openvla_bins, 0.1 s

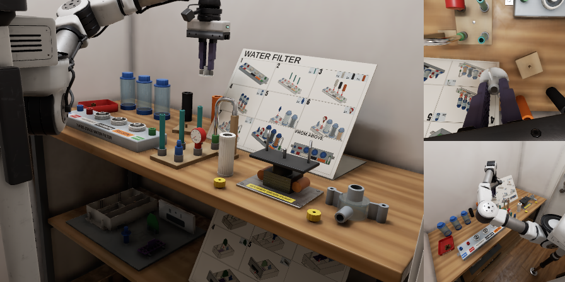R -14 -212 1113, -5 95 31, -89 -18 42, 14. Base. Camera 365, 5 -95 -31

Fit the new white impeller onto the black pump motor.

137 133 113 127 131 130 16 128 128 128
